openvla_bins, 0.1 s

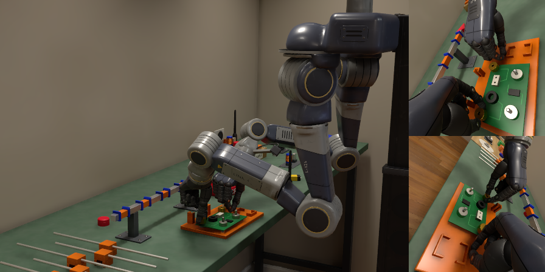R 77 206 1625, -2 98 19, -67 13 -73, 0, tips 15 39 121, 17 52 123, 6 43 73, -10 40 64, -21 40 58. L -7 214 1500, 0 98 19, 20 18 -96, 0, tips 4 -37 123, 26 -59 126, 7 -44 70, -10 -40 63, -22 -41 56. Base. Camera 533, 1 -98 -19

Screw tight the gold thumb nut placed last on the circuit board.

128 128 128 128 128 128 12 128 128 128 128 128 128 128 128 128 128 128 128 128 128 128 128 128 128 128 128 128 0 123 135 129 131 122 130 128 128 128 128 128 128 128 128 128 128 128 128
